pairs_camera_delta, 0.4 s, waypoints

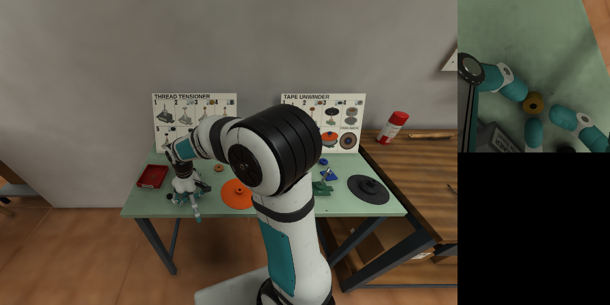R -158 186 756, 0 75 66, -99 8 -9, 29, tips 0 -23 133, 112 -37 129, 13 18 133, -13 18 133, -111 -36 130. Base. Head -17 41. Camera 645, 0 -75 -66

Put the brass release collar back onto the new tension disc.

position x=+0 y=+0 z=+0 grip=-10 thumb thumb_x=+0 thumb_y=+5 thumb_z=+0 index index_x=+0 index_y=+0 index_z=+0 middle middle_x=-3 middle_y=-4 middle_z=+0 ring ring_x=+3 ring_y=-4 ring_z=+0 little little_x=-1 little_y=-1 little_z=-2
